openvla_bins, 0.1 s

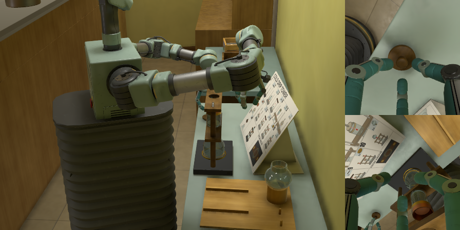R 272 -47 1634, 3 91 41, -99 8 -8, 43, tips 0 -29 146, 25 15 146, -26 15 146. L 171 -37 2130, 4 91 42, 52 -38 77, 34, tips 0 25 146, 21 -13 146, -22 -13 147. Base. Camera 933, -4 -91 -42

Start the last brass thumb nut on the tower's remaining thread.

135 137 121 128 115 121 77 128 128 128 128 128 128 128 128 128 128 128 128 128 128 128 61 128 128 128 128 128 128 128 128 128 128 128 128
